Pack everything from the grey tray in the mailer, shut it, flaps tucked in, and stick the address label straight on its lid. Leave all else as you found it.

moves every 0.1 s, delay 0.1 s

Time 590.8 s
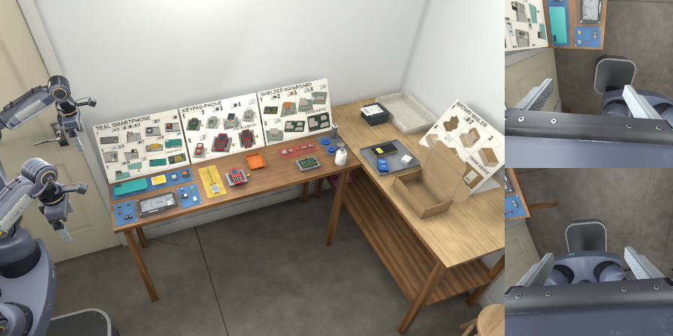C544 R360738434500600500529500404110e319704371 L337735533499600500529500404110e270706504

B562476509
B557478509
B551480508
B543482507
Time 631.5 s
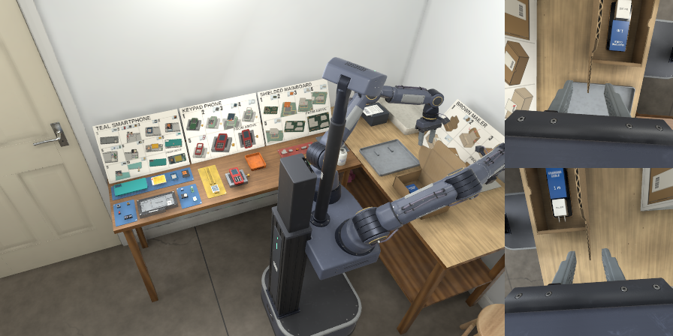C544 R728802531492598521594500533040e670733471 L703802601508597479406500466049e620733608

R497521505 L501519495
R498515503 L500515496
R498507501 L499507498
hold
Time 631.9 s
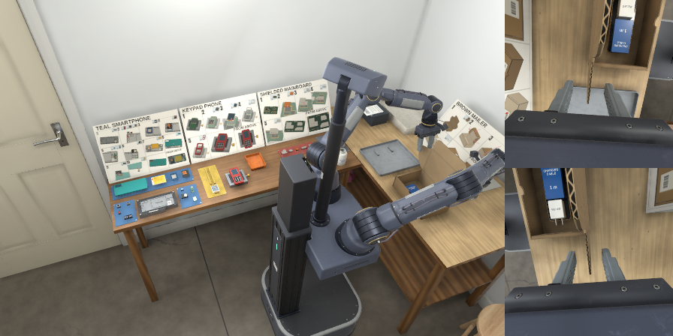C544 R727810533492598521594500533040e672735472 L703809599508597479406500466049e622735609

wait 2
R499499499500500500460 L499499499500500500460
L499499499500500500460
L499499499500500500460
hold
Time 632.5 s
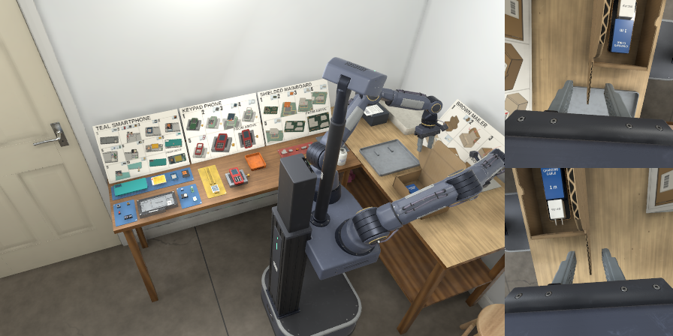C544 R727810533493598521594500533027e672735472 L703809599508597479406500466040e622735609

L499499500500500500467
hold
hold
hold
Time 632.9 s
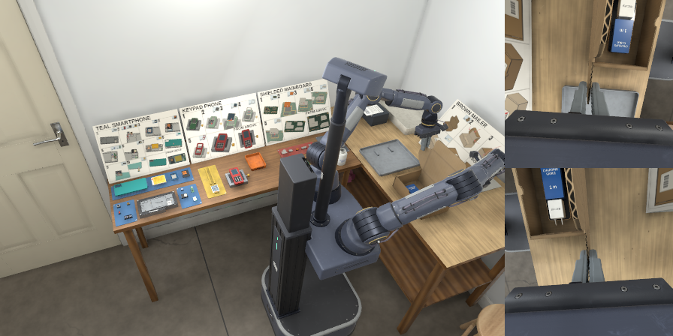C544 R727809533493598521594500533002e672735472 L703809599507597479406500466007e622735609

hold
hold
R497499500500504500500 L498500499500495499500
R495499499500512500500 L496500498500487499500
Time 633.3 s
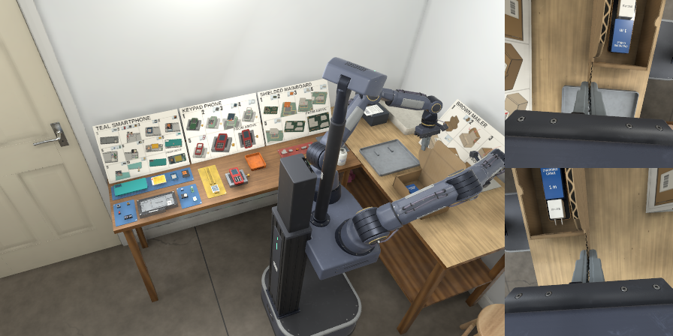C544 R727809533493598521594500533002e672734472 L703809599508597479406500466002e621735609

R492500498500519500500 L494500496500481500500
R492500499500522500500 L493500495500478500500
R492500499500522500500 L493500495500477500500
R492499500500522501500 L494499495500478500500
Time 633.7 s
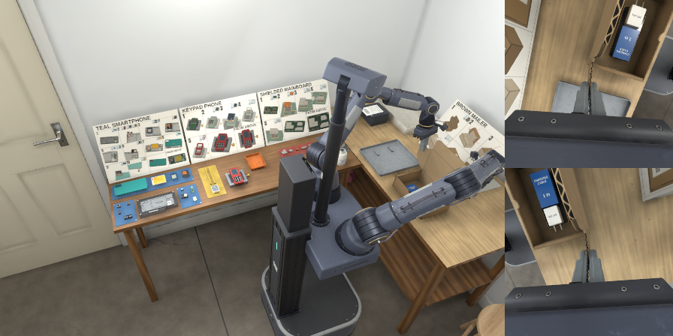C544 R725809533499597522600499507002e667729470 L701809598514597482419501442002e617729607

R492499501500522501500 L494499495500479500500
R492499501500521501500 L495499494500479500500
R491499501500521500500 L495499494500478500500
R491499502500521500500 L495499493500478500500
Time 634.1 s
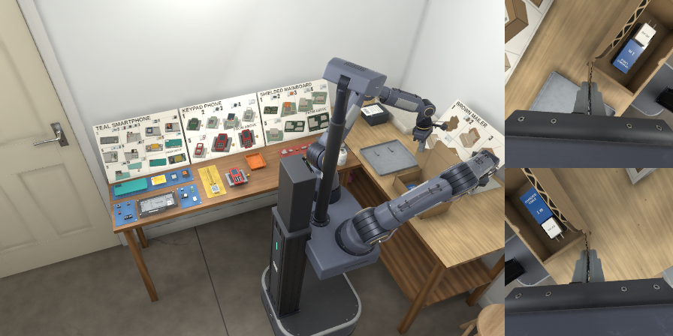C544 R722809533506597522597500476002e663724471 L699809596518597487440500420002e614724604

R492499503500522500500 L495499493500479500500
R493499503500522500500 L496499493500478500500
R493500503500521500500 L497499492500478500500
R492500503500521500500 L497500492500479500500
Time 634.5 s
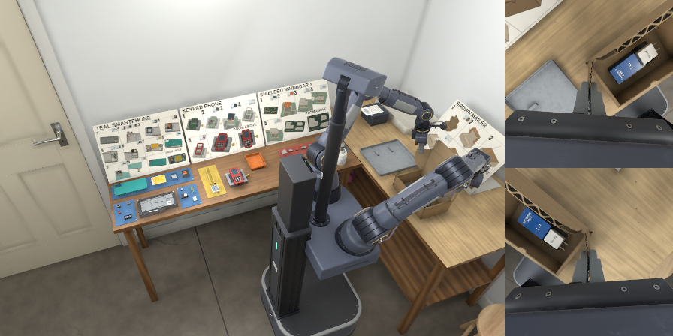C544 R719810534512597519585500447002e658720474 L698809593522597493468500405002e612720599

R491500503501522498500 L496500492501479498500
R490501503502521497500 L494501491501479496500
R489502503503521495500 L493501491501479495500
R490502503503520495500 L494502491501480494500
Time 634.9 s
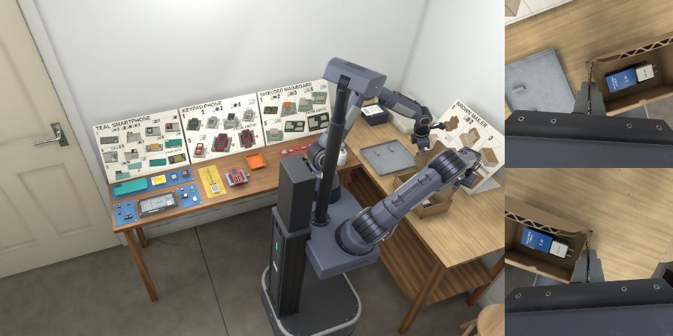C544 R716810536522596516565498424002e652716479 L696810590527596501498502400002e610716592

R490503503504519494500 L494502491501481493500
R489504502505518493500 L493503491501482491500
R487506501507516490500 L491505491502484488500
R485508499508513487500 L489508491503486485500
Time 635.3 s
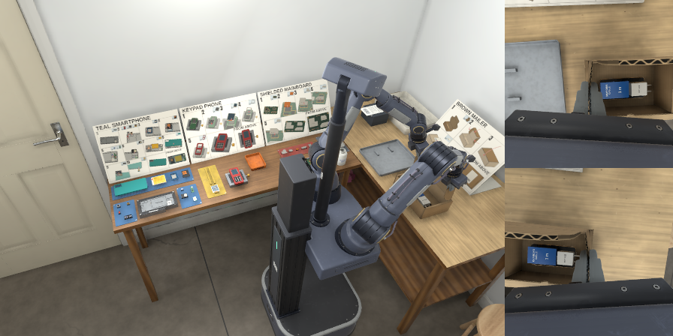C544 R712811537535592515542499409002e643712484 L694811587537592511525502403002e607711584

R485509497507509486500 L488508493504491485500e495490467
R488508497505505489500 L489507496504497489500
R492507497504502491500 L492507498504501492500
R494507497503501493500 L493508498504503494500
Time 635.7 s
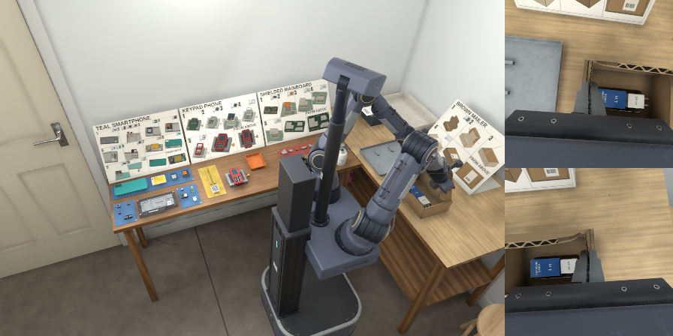C544 R707814537553583518532500405002e630709496 L690814584553583519533500406002e606708570

R493507497503500492500 L492508498505503494500
R494505497502500494500 L493504499504502496500
L496501499
hold
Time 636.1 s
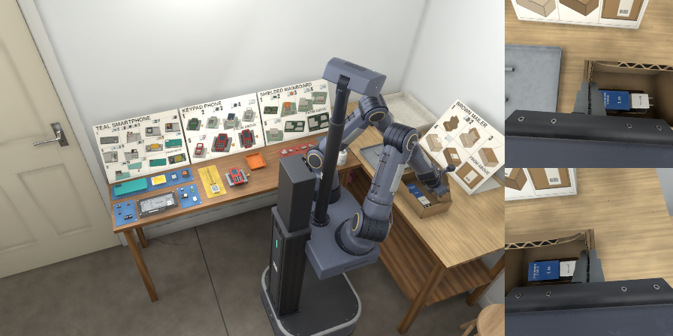C544 R705816535561577521532501405002e621712506 L688816584561576521529502404002e609711547

L499500501
R500501500501500500529
hold
hold
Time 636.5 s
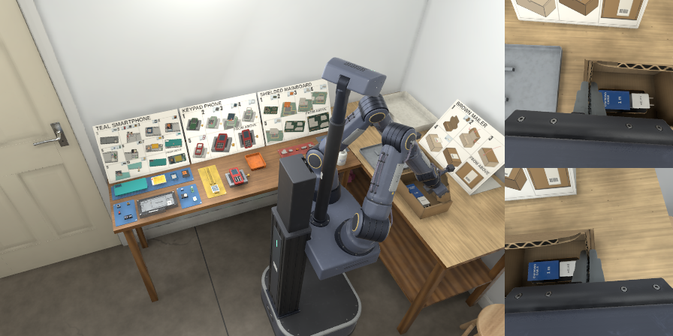C544 R705816536561577521532501405003e622712506 L688816584561577520529502404002e608710549

hold
R499499500 L499500500501500499500
hold
R499499499
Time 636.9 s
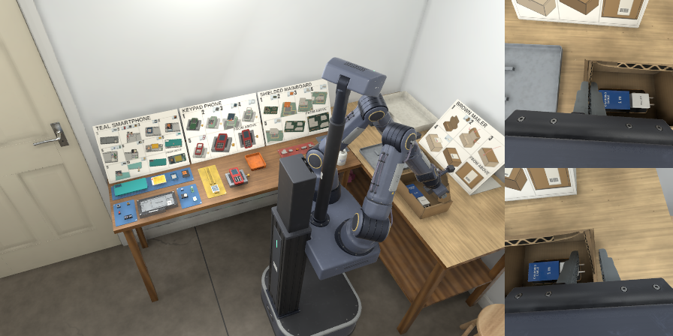C544 R705817536561577521532501405031e621712507 L687816584561577520529502404002e609710548

R493492496499500501500
R484481491499501502500
R480479481499506507500e502479448
R481487469497513515500e519484436
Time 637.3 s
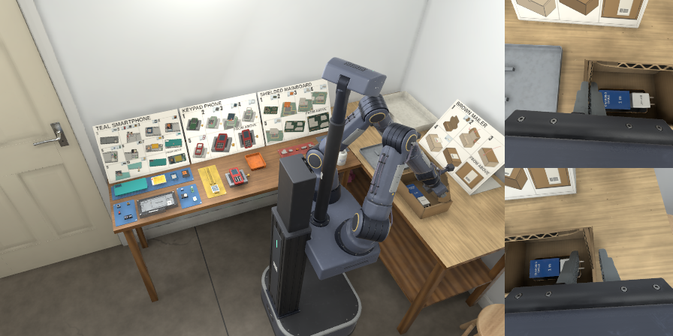C544 R701812533559578520531501405031e620706495 L687816584561577520529502404002e609710548

R486492462497517522500e527491438
R486494462498518526500e525497449
R489495471502516527500
R493496482508514527500
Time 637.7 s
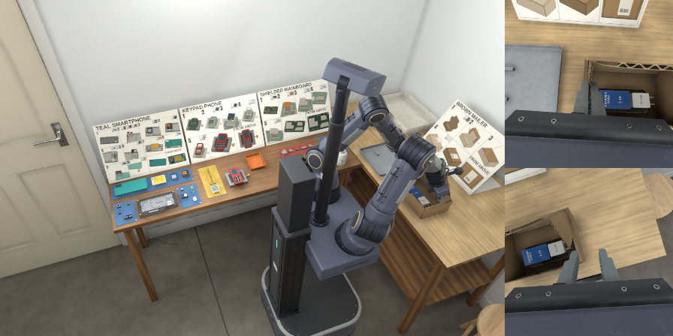C544 R695809519535593507507504400031e629704474 L687816584561577520529502404002e609710548

R498496493514511526500
R502495503519509524500
R504493509522508524500
R505492511524508524500
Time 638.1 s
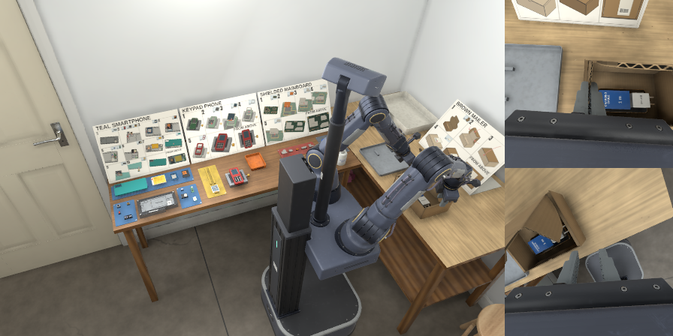C544 R695807517503597525487525404031e640708465 L687816584561577520529502404002e609710548

R507491511524508523500
R508490510524508524500
R508490510524508524500
R507490510524508523500
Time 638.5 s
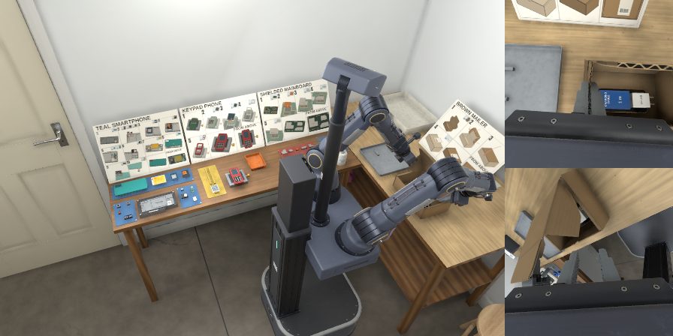C544 R698803521477579556464547419031e653716461 L687816584561577520529502404002e608710548

R508489510523508523500
R509488509523508524500 L500499500
R510488509523508524500
R510487508524508523500
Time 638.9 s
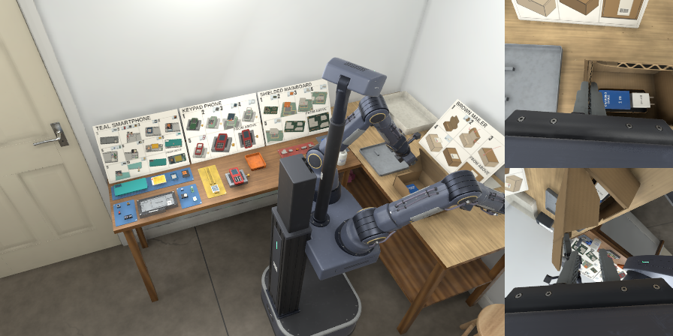C544 R702799525463546581439554442031e665727456 L687816584561577520529502404002e608710548

R509488508523508522500
R508489509520507521500
R503491514515505516500
R498494520509503509500
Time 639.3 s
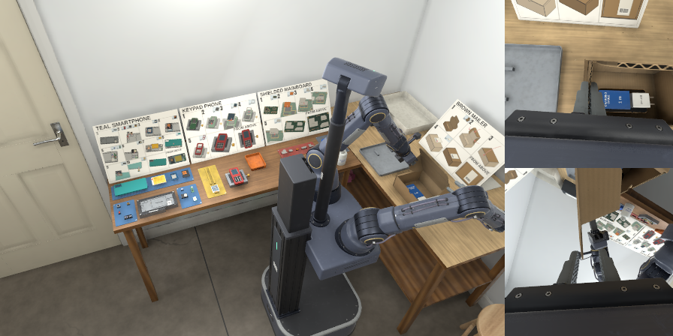C544 R706794529464507593419546465031e673738453 L687816584561577520529502404002e608710548

R492497525504502504500
R489499526
R491500520
R495500510
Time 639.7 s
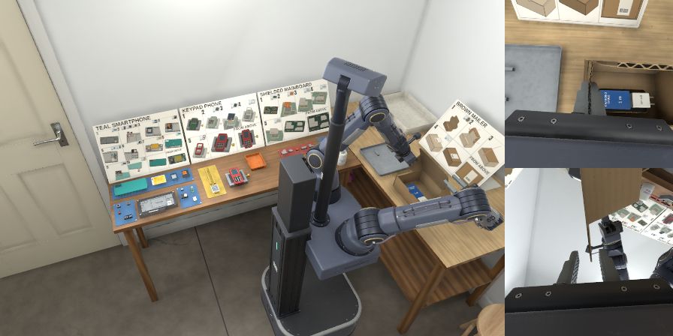C544 R703793538466500594415544470031e674739456 L687816584561577520529502404002e608710548

hold
hold
R499499500500500500469 L499499500500499500514
hold
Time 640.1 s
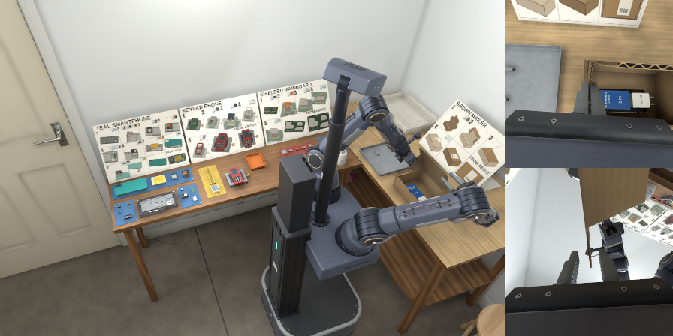C544 R703793540467500594415544470031e674739456 L687816584561577520529502404002e608710549

hold
hold
hold
hold
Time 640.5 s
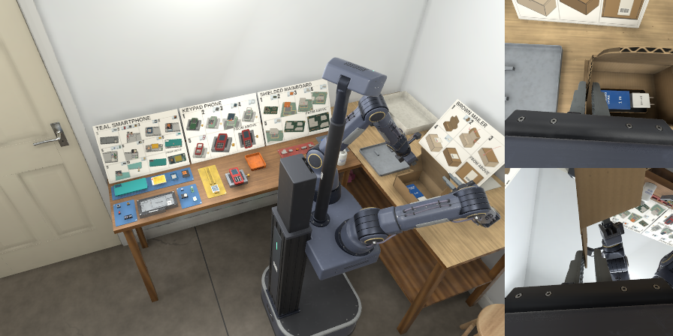C544 R703793540467500594415544470003e674739456 L687816584560577521530502405016e608710549

hold
L493492499
L483481496500501500500
L477480498499502503500
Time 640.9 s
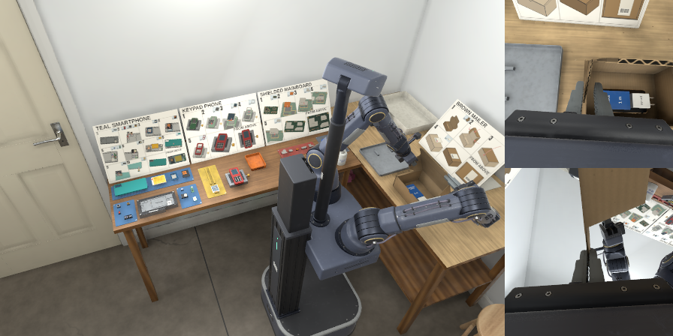C544 R703793540467499594415544471002e674739456 L686814584560577521530503405016e603707552

L478487505498503506500
L481491514498504508500
L482492515498505509500
R497502500501499495500 L481495517498507511500
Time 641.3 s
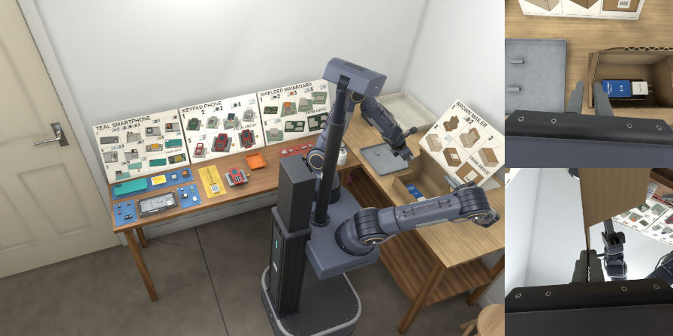C544 R703793539467499594415544470002e674739456 L678809586554582516525503403016e590704580

R494504499503500488500e500499502 L480499520497510514500
R492505498505500484500 L480501523496512516500
R491506498506500482500 L489502523497516515500
R489508497507499479500 L499503522499522513500
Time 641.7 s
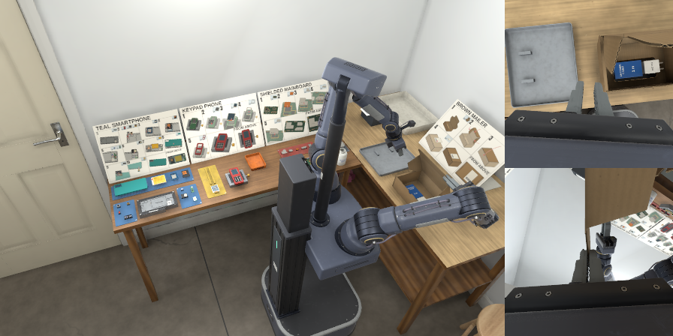C544 R701794539467499594423558474002e674738455 L670808595539592506510502401016e585707593

R489509497507499477500 L514505518500527510500
R488511497508499476500 L525507514501530507500
R488513497507499477500 L532508511502531504500
R487514496507499477500 L534507511503533503500
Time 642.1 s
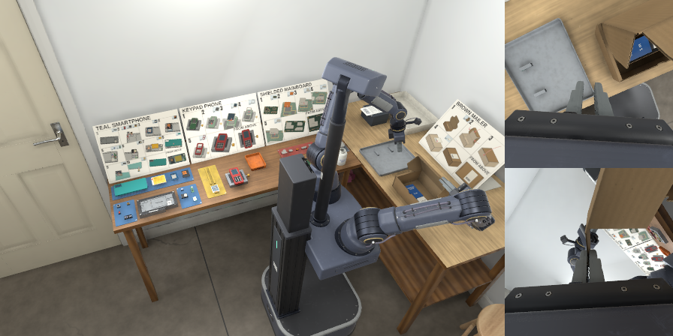C544 R698797538467499594446583482002e674740452 L677811601526596494472501404016e597714601

R487515496507499478500 L534506511503532502500
R488514496507500478500 L534506511502531502500
R490514497508500477500 L534507511502532502500
R491514497508500476500 L534507511502532503500
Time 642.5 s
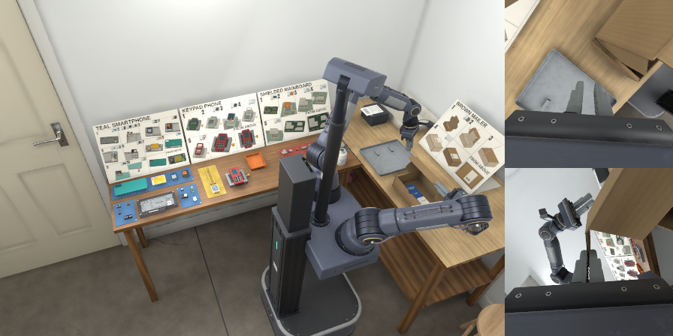C544 R693803536466499594474596491002e675742449 L692814606518597486432502426016e612726608

R492514497508500476500 L534507511502532503500
R493514498508500477500 L532507511502530502500
R494515498508501477500 L522505508502521501500
R494515498508501477500e504510497 L509501503501509500500
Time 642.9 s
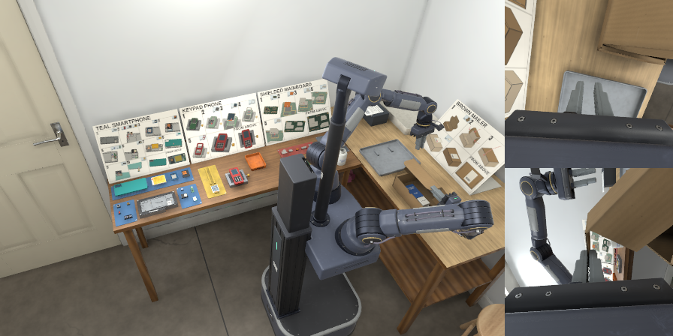C544 R690809535466499594507600503002e676747447 L706817611507598483407500463016e627741609

R495515498508501477500
R496514498508500477500
R497514499508500477500
R498514499508500477500
